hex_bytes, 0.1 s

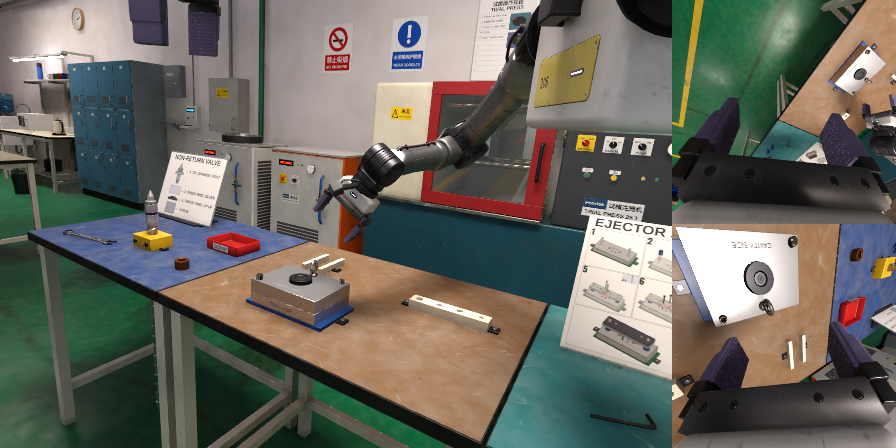R 11 229 935, -55 81 19, -71 -58 39, 94. L -194 -83 536, -3 100 5, 24 -4 97, 94. Base. Camera 439, 1 24 97, 100 -6 0

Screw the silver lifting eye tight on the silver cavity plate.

done
